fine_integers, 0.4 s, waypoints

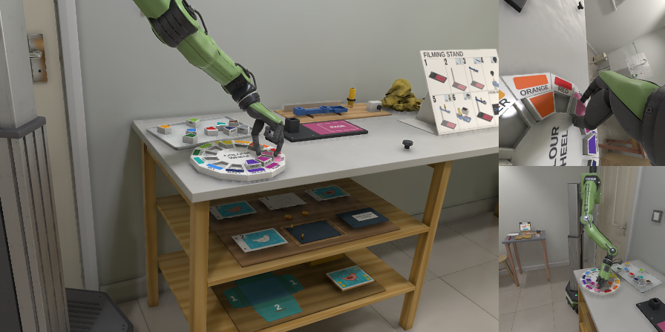R 222 -622 40, -40 -2 -92, 4 -100 0, 20, tips 15 22 124, 15 70 125, 6 45 62, -10 43 56. Base. Camera -992 -649 488, 92 6 -38, 9 -99 6
22208,-62245,3994,30638,631,-6413,2019,1542,2246,12395,1548,6981,12522,637,4549,6249,-1019,4276,5551,0,0,0

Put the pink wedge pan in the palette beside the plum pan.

22291,-62195,4004,30626,626,-6405,2753,1554,1780,12398,1565,7601,12524,637,4399,6849,-1019,4026,6101,4,0,9
